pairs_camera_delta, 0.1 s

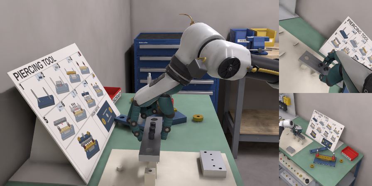R 27 91 628, 3 95 32, -100 0 9, 34, tips 16 22 124, 24 70 125, 6 70 126, -11 43 56, -22 42 51. Base. Camera 1263, -2 -95 -31

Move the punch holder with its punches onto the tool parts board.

position x=+0 y=+3 z=+1 rotation rx=+0.0 ry=-0.1 rz=+0.1 grip=-15 thumb thumb_x=+4 thumb_y=+40 thumb_z=-16 index index_x=-3 index_y=-20 index_z=-6 middle middle_x=-1 middle_y=-20 middle_z=-8 ring ring_x=+0 ring_y=+0 ring_z=+0 little little_x=+1 little_y=-1 little_z=+1 | base forward=+0 left=+0 turn_left=+0.0
